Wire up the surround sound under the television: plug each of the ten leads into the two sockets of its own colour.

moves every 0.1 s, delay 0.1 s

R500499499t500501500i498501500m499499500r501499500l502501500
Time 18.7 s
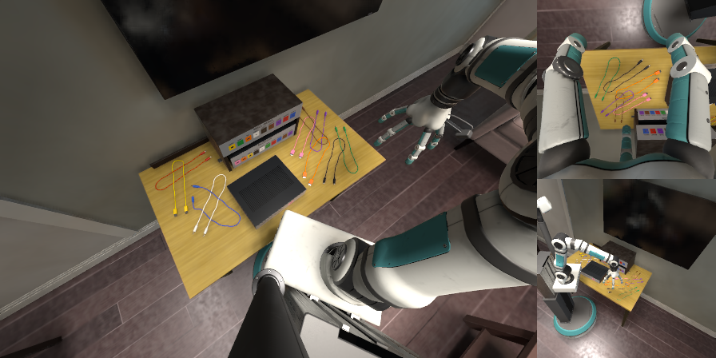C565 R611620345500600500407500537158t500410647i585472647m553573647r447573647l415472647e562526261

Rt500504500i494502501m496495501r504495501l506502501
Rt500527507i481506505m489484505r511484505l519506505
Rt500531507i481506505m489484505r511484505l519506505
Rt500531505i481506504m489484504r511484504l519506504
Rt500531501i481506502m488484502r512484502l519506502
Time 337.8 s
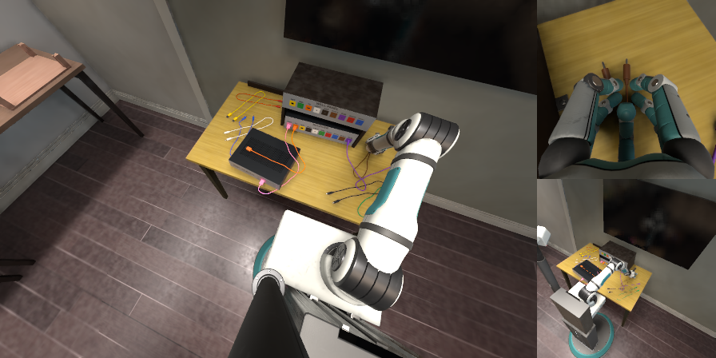C565 R656714406550570551503558419023t500478646i521493647m510513646r512483593l486495646e595589320

Rm500501501
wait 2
R504500503m499502502
R508500507m499503502
R510500509m499504502
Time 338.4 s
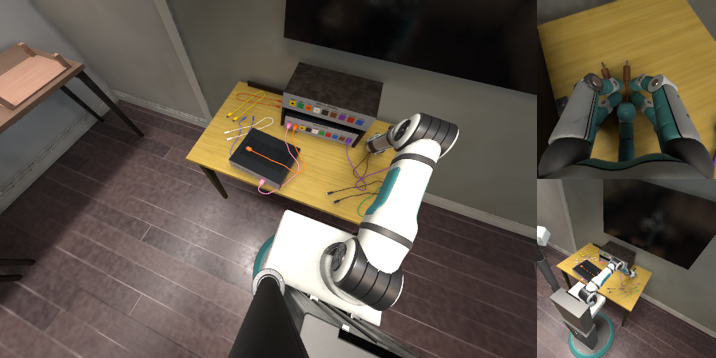C565 R657714407550570551503558419023t500478646i521493647m509512647r512483593l486495646e595590320

R510500509m500505501
R510501509501500500500m501506501
R510501508m502507500
R506500505m503508501
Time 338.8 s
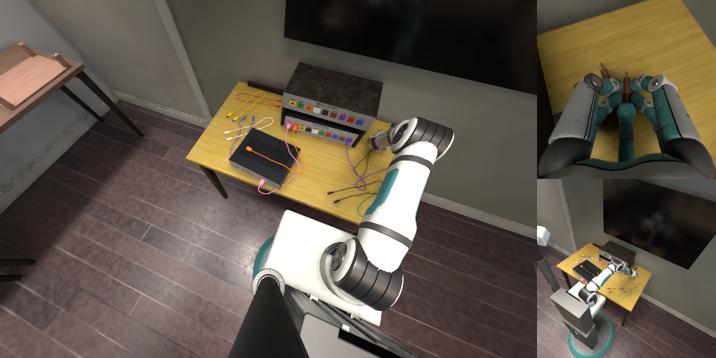C565 R661714412550569552503558419023t500478646i521493647m509513646r512483593l486495646e596594321

Rm504508502
Rm504506503
Rm503503504
Rm500499502
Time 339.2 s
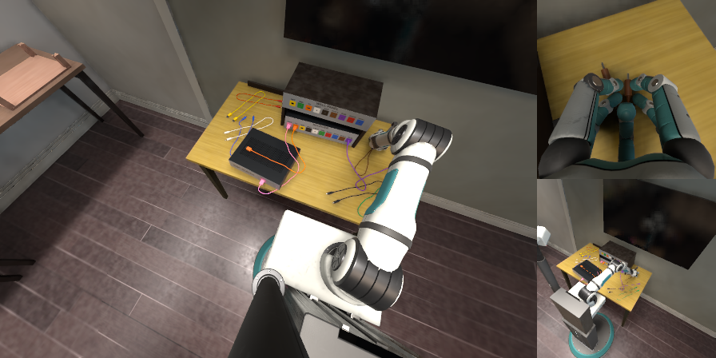C565 R662714412550569552503559419025t500478646i521493647m511515646r512483593l486495646e596595321

Rm497495501
Rm496496500
Rm495496499
Rm495499499
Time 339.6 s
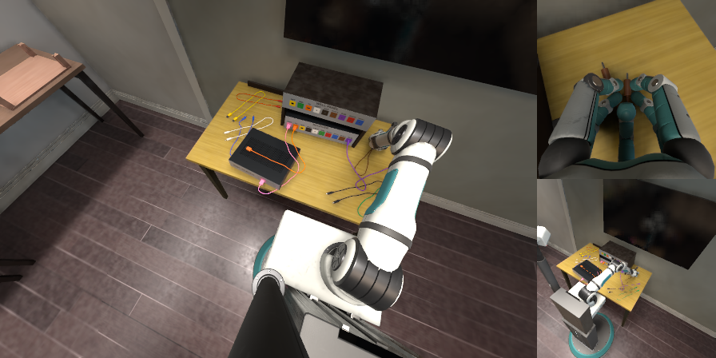C565 R662714412550569552503559419022t500478646i521493647m509510647r512483593l486495646e596595321

Rm497502499
Rm501504499
Rm504507500
Rm505506500
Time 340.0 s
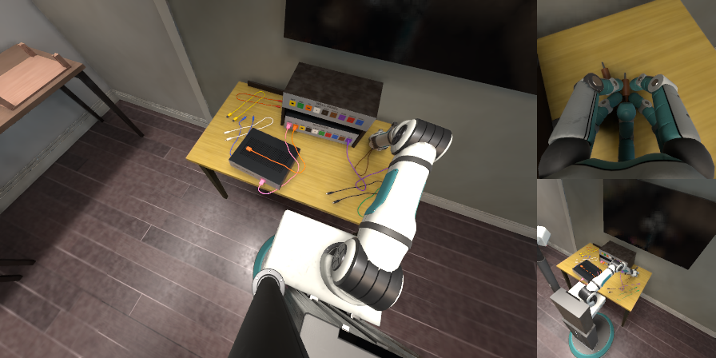C565 R662714412550569552503559419022t500478646i521493647m507512645r512483593l486495646e596595321

Rm507507502
Rm507506503
Rm506505504
Rm500499502
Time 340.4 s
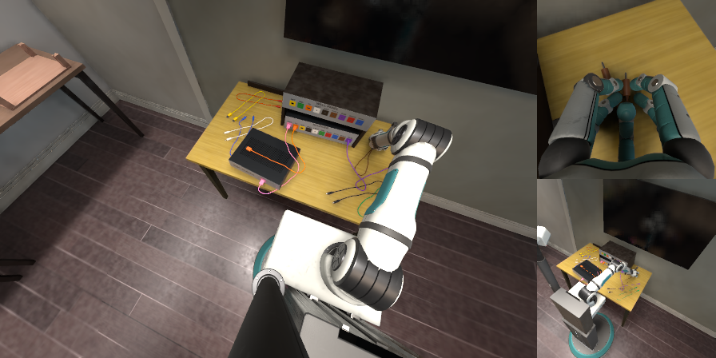C565 R662714412550569552503559419027t500478646i521493647m514516647r512483593l486495646e597595321

Rm494495500
R501501499m491496500
Rm489497499
Rm489499498
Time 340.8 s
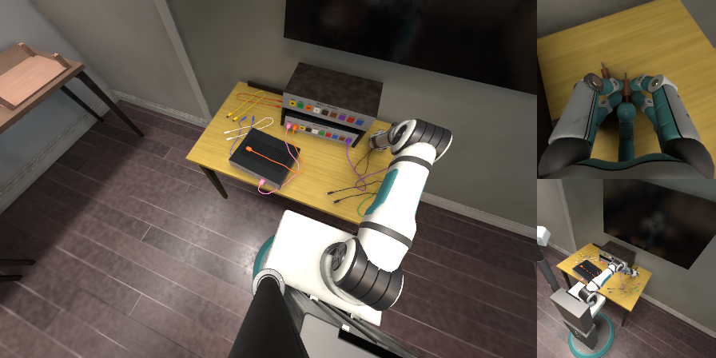C565 R662714412550569552503559419022t500478647i521493647m509510647r512483593l486495646e597595321

R500501499m491503498
Rm496507498
Rm501509500
Rm504507500l498501501
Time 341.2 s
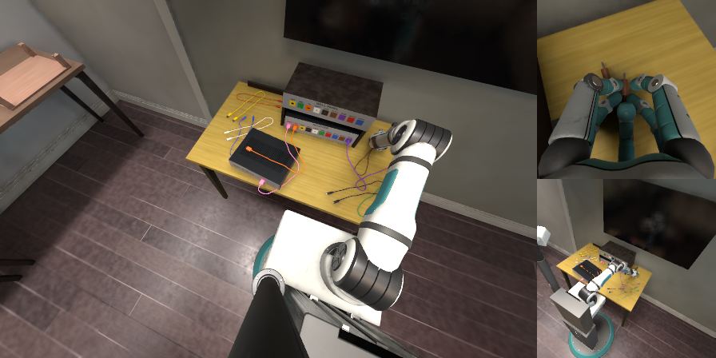C565 R662714412550569552503559419020t500478647i521493647m503511643r512483593l486495646e597595321

Rm509507503
Rm514509506l498500501
Rm516507506
Rm508499503
